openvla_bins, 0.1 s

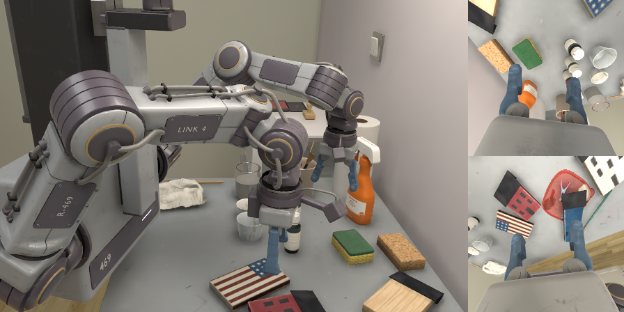R 66 147 671, -2 92 40, -25 38 -89, 72. L 221 55 950, -2 92 40, -87 -21 44, 72. Base. Camera 1381, 2 -92 -40

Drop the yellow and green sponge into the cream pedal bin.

128 128 128 128 128 128 255 132 128 129 128 114 123 255 128 128 128
